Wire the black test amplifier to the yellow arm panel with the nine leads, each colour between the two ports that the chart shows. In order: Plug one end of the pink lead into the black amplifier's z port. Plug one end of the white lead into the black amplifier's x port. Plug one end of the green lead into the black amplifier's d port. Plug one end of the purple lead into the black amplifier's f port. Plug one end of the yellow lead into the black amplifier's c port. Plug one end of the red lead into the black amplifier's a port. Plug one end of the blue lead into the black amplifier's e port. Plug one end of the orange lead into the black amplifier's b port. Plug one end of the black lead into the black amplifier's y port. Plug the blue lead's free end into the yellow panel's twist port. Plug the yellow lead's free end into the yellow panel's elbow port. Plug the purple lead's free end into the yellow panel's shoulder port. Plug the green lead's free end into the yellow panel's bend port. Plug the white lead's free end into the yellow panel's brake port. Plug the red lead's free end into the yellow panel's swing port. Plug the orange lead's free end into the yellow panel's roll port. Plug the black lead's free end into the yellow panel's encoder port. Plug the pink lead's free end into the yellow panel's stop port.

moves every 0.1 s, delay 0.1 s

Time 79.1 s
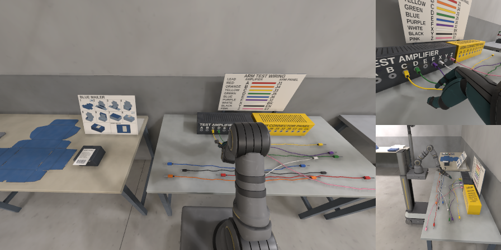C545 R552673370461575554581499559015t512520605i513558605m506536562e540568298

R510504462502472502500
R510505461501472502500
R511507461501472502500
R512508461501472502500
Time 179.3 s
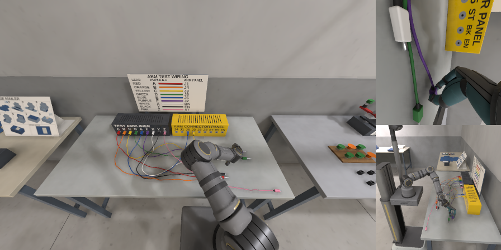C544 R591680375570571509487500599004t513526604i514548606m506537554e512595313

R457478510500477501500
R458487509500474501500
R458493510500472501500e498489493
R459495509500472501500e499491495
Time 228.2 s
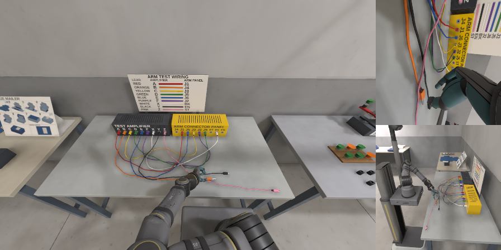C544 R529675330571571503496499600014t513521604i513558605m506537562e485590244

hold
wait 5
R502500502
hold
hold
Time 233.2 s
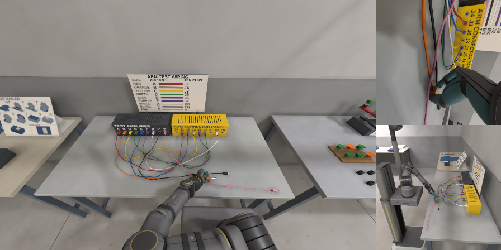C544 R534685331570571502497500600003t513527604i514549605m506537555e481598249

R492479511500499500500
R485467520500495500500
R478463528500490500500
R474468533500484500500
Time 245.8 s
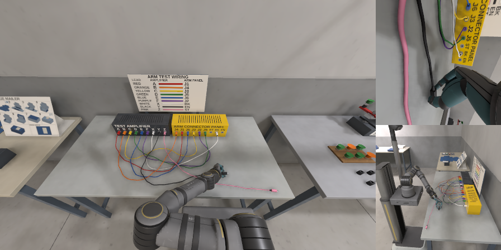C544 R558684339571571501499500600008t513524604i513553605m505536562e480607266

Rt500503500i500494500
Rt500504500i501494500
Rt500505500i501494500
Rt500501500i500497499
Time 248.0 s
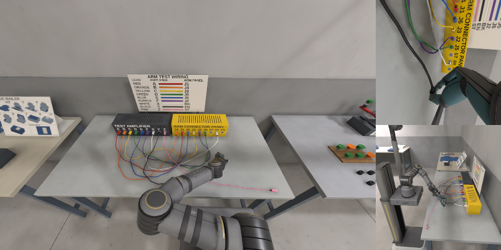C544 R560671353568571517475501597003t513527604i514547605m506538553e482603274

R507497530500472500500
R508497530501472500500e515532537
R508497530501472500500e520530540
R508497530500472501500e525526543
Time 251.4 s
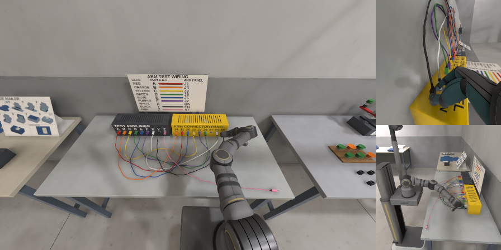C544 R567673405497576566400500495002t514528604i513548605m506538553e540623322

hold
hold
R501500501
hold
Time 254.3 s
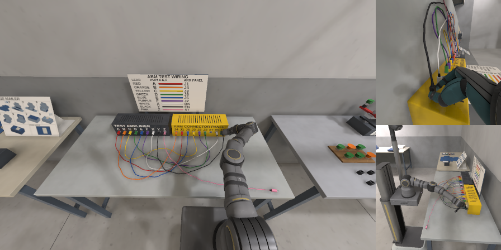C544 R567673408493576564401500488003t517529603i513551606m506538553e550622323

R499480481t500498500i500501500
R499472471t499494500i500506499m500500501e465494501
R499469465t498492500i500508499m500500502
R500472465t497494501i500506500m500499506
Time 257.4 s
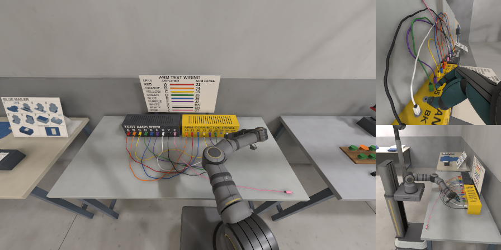C545 R569664387503575566400500505015t513521604i513558606m506537562e525620321

R534505458501526500500
R534505457500526500500i500499500
R535505457500527500500
R534506458500527499500
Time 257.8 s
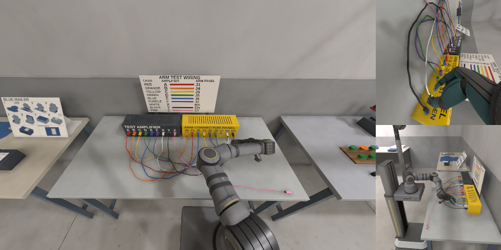C545 R580666375521574564405500531014t513521604i513558606m506537562e521619320

R534506458500527499500e493502497
R535505458501527499500
R535505458501527499500
R535506458501527499500
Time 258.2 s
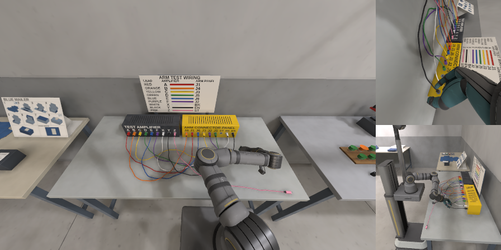C545 R589668364536574557415500553014t513521604i513558606m506537562e519620320

R535507458500527499500
R535507459500527499500
R535507459500527499500e504499502
R535508459501527499500t500501500e507502502
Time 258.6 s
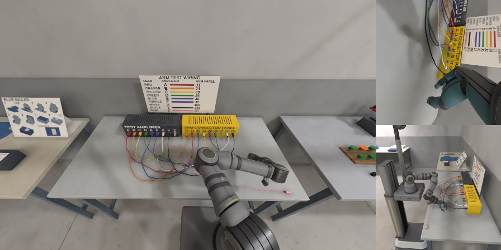C545 R600670351551573546433500574014t513521604i513558606m506537562e519619320

R535508459501527499500e507501503
R535509459501528499500e508500503
R535510459500528499500e510500503
R536510459500528499500e513502503
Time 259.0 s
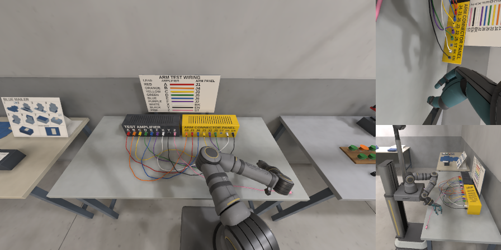C545 R612672337563572529459500591013t513522604i513558606m506537562e523619321

R536511460500527499500
R536511460500527499500
R534511461500526499500
R532511463500525499500
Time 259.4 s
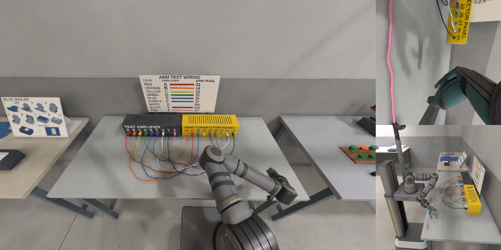C545 R623675324569572510485500599013t513522604i513558606m506537562e527619322

R527509469500521499500
R521507477499516499500
R514504485499510499500
hold
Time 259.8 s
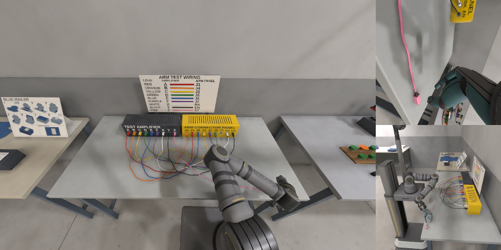C545 R631678315570571496506500600013t513522604i513558606m506537562e531619323

R503501497
hold
hold
hold
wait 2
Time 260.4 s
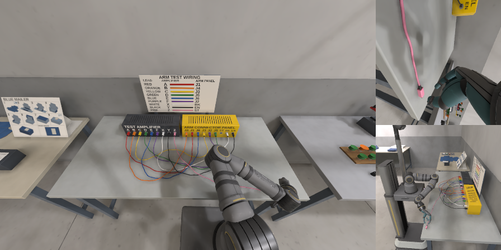C545 R632678313570571493509500600013t513522604i513558606m506537562e532619323

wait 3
R504509501e502508500
R508519501500501500500e509514499
R510526501e511517499
R510526500e512516499
R507519500e509512499
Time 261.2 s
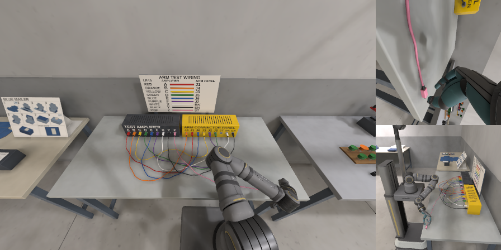C545 R634683313570571493510500599013t513522604i513558606m506537562e534623323

hold
hold
hold
hold
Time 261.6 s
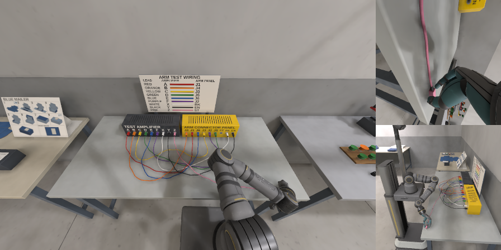C545 R635687313570571493510500599013t513522604i513558606m506537562e536625323

Rt499502500i499496500
Rt500505500i500494500
Ri500493500
Rt500504500i501493500
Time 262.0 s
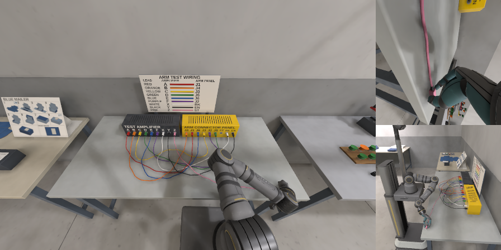C545 R635687313570571493510500599008t513524604i513554606m506537562e536625323

Rt500504500i501493500
Rt500504500i501493500
Rt500501500i500496499
Rt500505498i501493497m500500499
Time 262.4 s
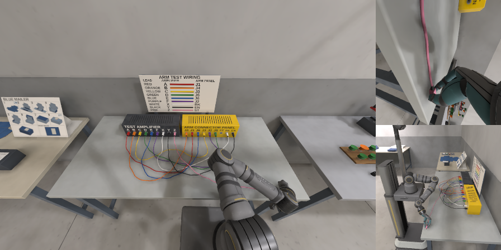C545 R635687313570571493510500599004t513527605i513548607m506537562e536625323

Rt501510496i502490495m500500497
Rt501512496i502490496
Rm500500497
Ri501490497m500500497
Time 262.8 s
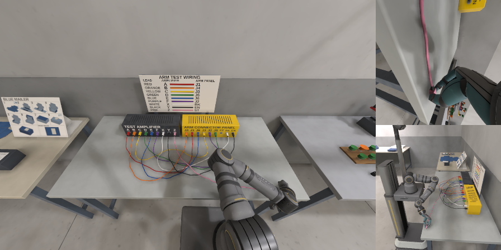C545 R635687313570571493510500599002t513528604i514547606m506537559e536625323

Ri501489496
Rm500500497
hold
hold
R496490504t501510497m500500498
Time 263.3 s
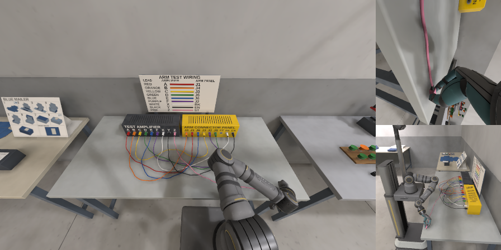C545 R635687313570571493510500599002t513527604i513547606m506537556e536625323

R492479510500499500500
R483467520500496500500
R474463528500491501500m500501498e469474498
R467468535500485501500e468481495
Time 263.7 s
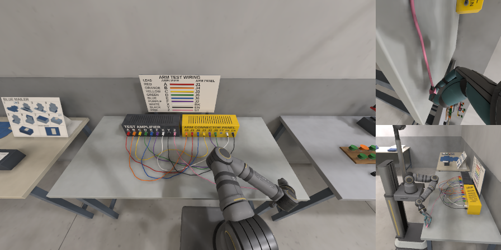C545 R633682316571571493509500600002t513527604i513547606m506537554e533622323

R462477539500479501500
R461486541500475501500
R460493542500473501500
R461495542501473501500
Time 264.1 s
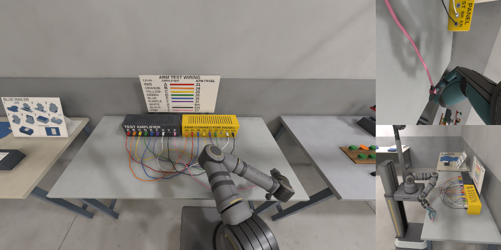C545 R623674327570571506492500600003t513527604i513547606m506538553e524617321

R461496543501472500500
R461496543501472500500e486502495
R461497543500472501500e486505495
R461497542500472501500
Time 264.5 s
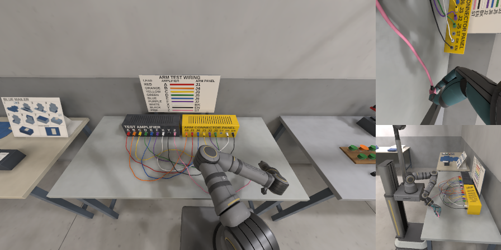C545 R610673342565571527461500592003t513527604i513547606m506538553e518617319

R461497542500473501500
R461497542500472501500
R462497543500472501500
R462496543500472500500
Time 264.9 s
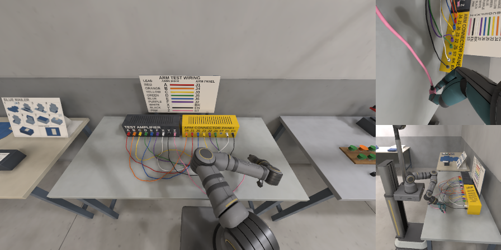C545 R598673355554572544437500578003t513527604i513547606m506538553e515618318

R462496543500472500500e500503500
R462497543500472500500e500506500
R462497543500473500500
R462496543500473501500
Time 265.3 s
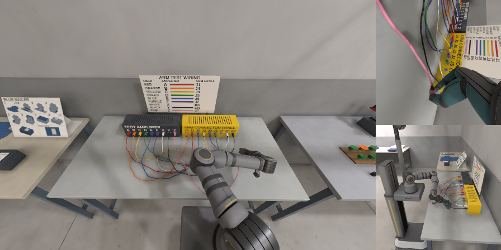C545 R586672368540572557418500557003t513527604i513547606m506538553e515619318

R462496543499473501500
R463496543499472501500
R463497543499472500500
R464498543500473500500e518507506
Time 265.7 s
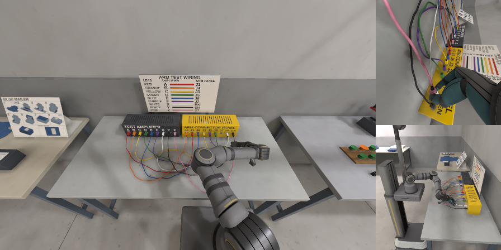C545 R574670381522573565405500532003t513527604i513547606m506538553e518619319

R465501542500475500500
R472509538500480500500
R481516534500486500500
R489517529
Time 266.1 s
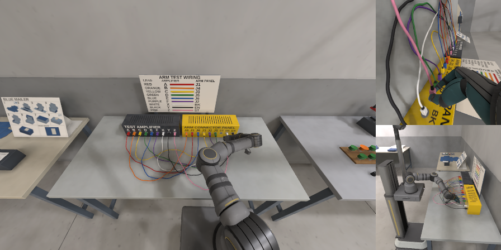C545 R564671393505573568400500508003t513527604i513547606m506538553e524621321

R495514524501496501500
R498508516
hold
R501501504
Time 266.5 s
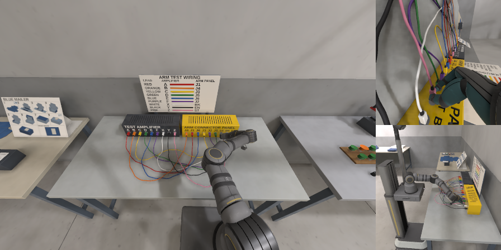C545 R562675400502573568400500502003t513527604i513547606m506538553e528623322

hold
hold
hold
hold
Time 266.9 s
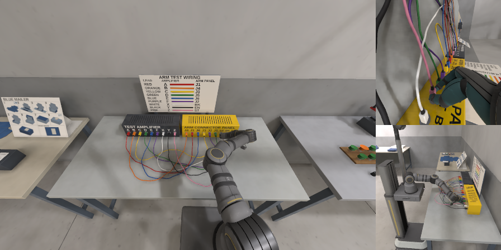C545 R562676401501573569400499502003t513527604i513547606m506538553e529623322

R499501503
R498501506500501500500
R498502508
R498501508
R499500506t502510497
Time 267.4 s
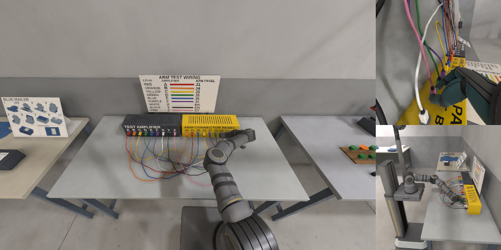C545 R561676403502573569400499503003t513527604i513547606m506538553e529623322

hold
hold
hold
hold
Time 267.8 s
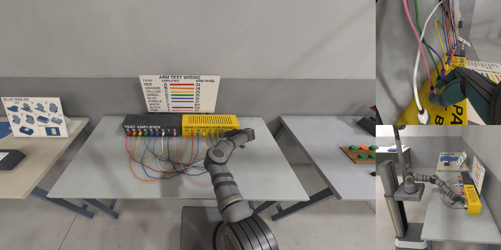C545 R561676404502573569400499503003t514527604i513547605m506538553e530623322

R501500503t502518494i503484493m500500501
R501500505499501500500t503526489i505476488
R501500506t503527488i505475487
R501500506499500500500
R502500507500499500500m500500499
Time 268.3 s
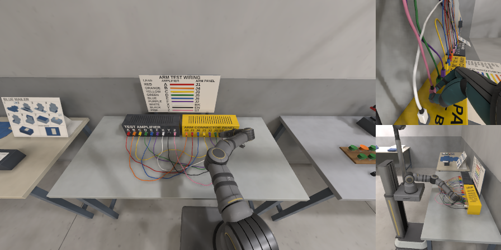C544 R559675406502573568400500504001t514529604i514547605m506538553e529622324

R502500507500498500500
R502500508
R502500510
R502500511501499500500
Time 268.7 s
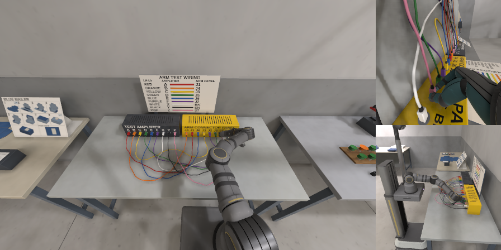C544 R559675407501574568400499502001t515529604i514547606m506538553e531622324

R501501511
hold
R501501508t500524489i505474486
hold
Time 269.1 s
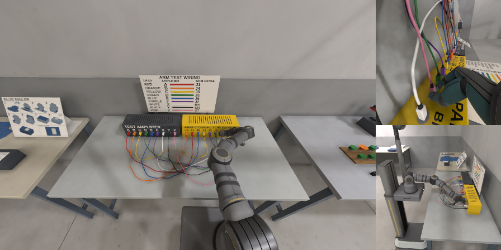C544 R560675409500573568400499501001t517529604i514547606m506538553e533622325

hold
hold
R501501504500502500500t499513496i502486495
R500500502500503500500t500499500i500499500
R500498499i500501500
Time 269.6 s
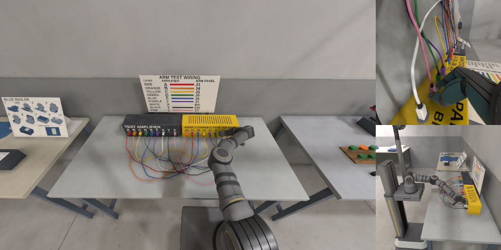C544 R560675409501573568400500502002t517529604i513548606m506538553e532622325

R500494494501503500500t500498500i500501500
R500483484t500499500i500501500
R500472474t500501500i500499500e473489496
R499460463t499495500i500506499m500500501e467485494
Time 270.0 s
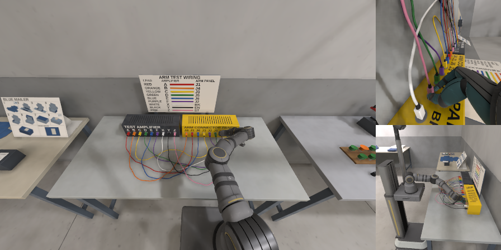C545 R561672404503573569400500505005t517527604i513550606m506538553e529621322

R499453455t498498500i500503499m500500502
R499451449t497492500i499508499m500499504
R499453448499500500500t497497500i499503500m499499507
R499461454t498492500i500507500m499499504e478463491
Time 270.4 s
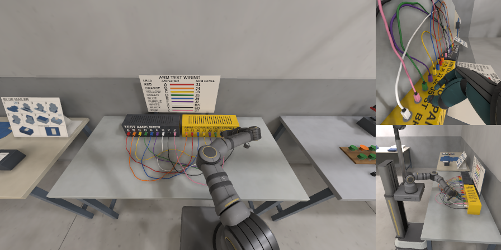C545 R561659390504572569400500505013t514521604i513556605m506537557e519615320

R499470463t499489500i500511500e484464492
R499481476t499484500i500515500m500500502e493469495
Rt500482500i500517500
Rt500484501i500518500m500500503
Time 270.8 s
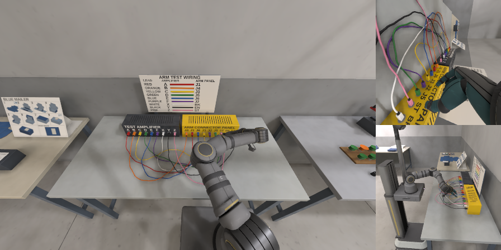C545 R561651381504573569400500505036t513506605i513571606m505537560e515606318

Rt500483499i500517499
Ri500512498
Rm500500501
hold
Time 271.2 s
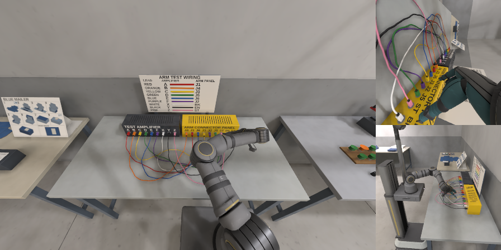C545 R561651381503573568400500505060t513490603i513588604m505537562e515606318

hold
hold
hold
hold
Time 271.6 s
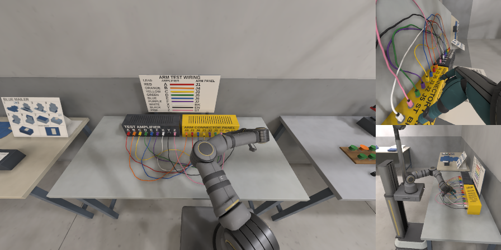C545 R561651381503573568400500505061t513489603i513589604m505537562e515606318

hold
hold
hold
hold
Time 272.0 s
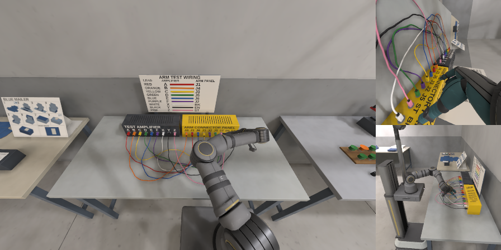C545 R561651381503573568400500505061t513489603i513589604m505537562e515606318

done
